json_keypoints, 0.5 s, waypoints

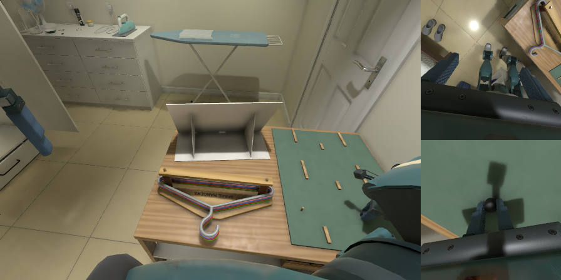R 165 -627 26, -1 -1 -100, 49 -87 0, 20. L 380 165 445, 0 0 -100, 0 -100 0, 110. Base. Head -24 43. Camera 105 -34 639, 67 -30 -68, -41 -91 0
{"right": {"points": [166.5, -626.7, 146.0, 155.2, -609.9, 26.0, 175.1, -645.1, 26.0]}, "left": {"points": [380.1, 165.1, 565.3, 380.3, 100.0, 445.3, 380.1, 230.0, 445.2]}, "base": [0.0, 0.0, 0.000], "head": [-0.420, 0.752]}

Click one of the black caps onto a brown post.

{"right": {"points": [171.7, -618.6, 180.9, 165.4, -610.7, 61.0, 175.2, -628.1, 61.0]}, "head": [-0.418, 0.752]}
